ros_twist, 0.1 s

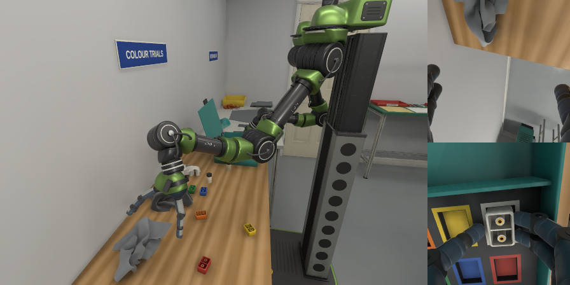R 323 -174 915, -1 0 -100, -100 -1 1, 31, tips 0 -25 145, 12 24 146, -12 24 146. L 532 686 1059, 33 34 -88, -94 6 -33, 126, tips 0 75 145, 12 -74 147, -12 -74 147. Base. Camera 270 1124 1494, 20 -90 -38, -98 -21 0

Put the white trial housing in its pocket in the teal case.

right_twist: {linear: {x: 0.002, y: -0.005, z: 0.019}, angular: {x: 0.00, y: 0.00, z: 0.00}}
right_gripper: {position: 0.036}
right_thumb: {thumb_x: 0.000, thumb_y: 0.000, thumb_z: 0.000}
right_index: {index_x: 0.000, index_y: 0.000, index_z: 0.000}
right_middle: {middle_x: 0.000, middle_y: 0.000, middle_z: 0.000}
left_twist: {linear: {x: 0.000, y: 0.000, z: 0.000}, angular: {x: 0.00, y: 0.00, z: 0.00}}
left_gripper: {position: 0.126}
left_thumb: {thumb_x: 0.000, thumb_y: 0.000, thumb_z: 0.000}
left_index: {index_x: 0.000, index_y: 0.000, index_z: 0.000}
left_middle: {middle_x: 0.000, middle_y: 0.000, middle_z: 0.000}
cmd_vel: {linear: {x: 0.000, y: 0.000}, angular: {z: 0.00}}
